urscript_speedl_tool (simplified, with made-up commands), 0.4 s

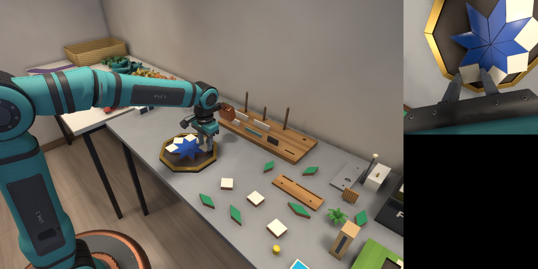R -12 595 738, 0 100 0, -67 0 75, 40. Base. Camera 637, -3 59 81, 100 5 0

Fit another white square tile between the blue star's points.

speedl(in_tool([0.000, 0.001, 0.003, 0.01, 0.01, 0.00]), a=5)
rq_move(170)
set_base([0.000, 0.000, 0.000])
